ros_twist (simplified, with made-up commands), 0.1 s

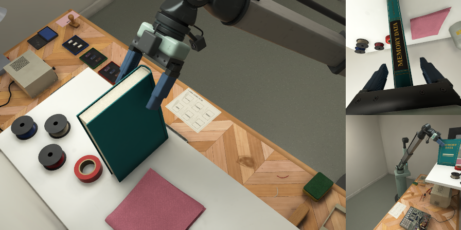R 1022 291 766, 55 54 -64, -70 71 0, 81. Camera 891 733 1297, 10 -58 -81, -99 1 -13

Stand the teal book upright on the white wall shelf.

twist: {linear: {x: -0.132, y: -0.137, z: -0.001}, angular: {x: 0.00, y: 0.00, z: 0.00}}
gripper: {position: 0.094}
